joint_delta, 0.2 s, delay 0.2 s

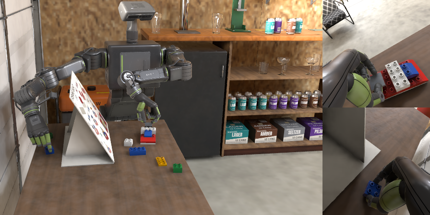R joints 74 50 -63 40 99 -62 -24, 629 -456 763, -4 24 -97, 99 17 0, 16, tips 16 24 124, 15 64 125, 7 45 62, -10 42 56, -22 42 51. L joints 88 -4 -93 77 57 -114 157, 525 -32 793, 33 -9 -94, -25 -97 1, 9, tips 17 -30 110, 17 -65 112, 6 -44 74, -10 -40 66, -21 -39 60. Torso joints 242. Base. Camera 2080 -419 1382, -92 26 -31, 27 96 2

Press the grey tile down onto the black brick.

R499502500503500501501485t502520495i503481494m500500500r500500500l501499501 L521502522505510479489491t501496496i502508495m500500501r499500500l500500499 B500500500
